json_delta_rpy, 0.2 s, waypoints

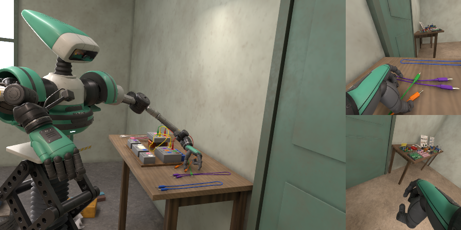R 427 -354 268, 7 28 -96, 97 -25 -1, 10, tips 17 29 106, 18 65 108, 7 44 74, -10 40 66, -21 39 59. L 412 558 23, 14 -51 -85, -97 11 -22, 46, tips 15 -5 123, 15 -89 124, 7 -43 74, -10 -40 66, -22 -39 60. Base. Camera 885 -832 545, -40 90 -16, 90 42 9

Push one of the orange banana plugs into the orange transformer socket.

{"right": {"position": {"x": 0.0, "y": 0.2, "z": 0.1}, "rotation": {"roll": 0.0, "pitch": -0.1, "yaw": 0.0}, "thumb": {"thumb_x": -0.1, "thumb_y": -0.5, "thumb_z": 0.2}, "index": {"index_x": -0.3, "index_y": 0.6, "index_z": -0.1}, "middle": {"middle_x": 0.0, "middle_y": -0.1, "middle_z": -0.7}, "ring": {"ring_x": 0.0, "ring_y": 0.1, "ring_z": -0.2}, "little": {"little_x": -0.5, "little_y": 0.0, "little_z": 0.1}}, "left": {"position": {"x": 6.2, "y": -1.2, "z": 0.3}, "rotation": {"roll": 0.0, "pitch": -0.1, "yaw": 0.3}, "thumb": {"thumb_x": -2.0, "thumb_y": -0.5, "thumb_z": -1.0}, "index": {"index_x": 0.0, "index_y": 1.5, "index_z": -2.0}, "middle": {"middle_x": 0.0, "middle_y": 0.1, "middle_z": 0.0}, "ring": {"ring_x": 0.0, "ring_y": 0.0, "ring_z": -0.3}, "little": {"little_x": 0.0, "little_y": -0.1, "little_z": -0.2}}, "base": {"forward": 0.0, "left": -0.1, "turn_left": 0.0}}
